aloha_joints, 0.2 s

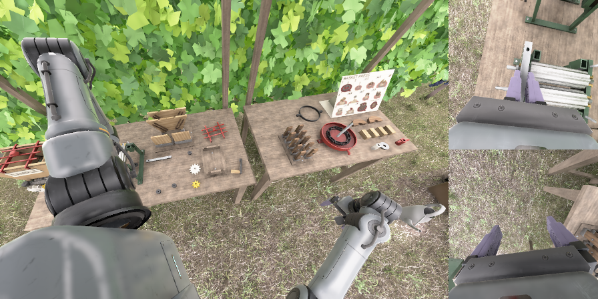R joints 39 -7 -8 63 -2 -102 12, 628 -132 223, 0 0 -100, 0 100 0, 94. L joints -15 106 -89 110 -17 -14 73, -155 628 172, -50 19 -85, 36 93 0, 15. Torso joints 638. Base. Head 57 60. Camera 196 56 904, 27 42 -87, 84 -54 0
[-0.258, 1.852, -1.556, 1.918, -0.291, -0.253, 1.278, 0.16, 0.676, -0.122, -0.141, 1.093, -0.028, -1.779, 0.214, 1.00, 0.638, 0.000, 0.000, 0.000, 0.999, 1.051]

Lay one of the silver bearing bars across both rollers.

[-0.257, 1.840, -1.553, 1.908, -0.295, -0.256, 1.279, 0.00, 0.677, -0.122, -0.141, 1.093, -0.028, -1.779, 0.214, 1.00, 0.638, 0.000, 0.000, 0.000, 0.998, 1.051]
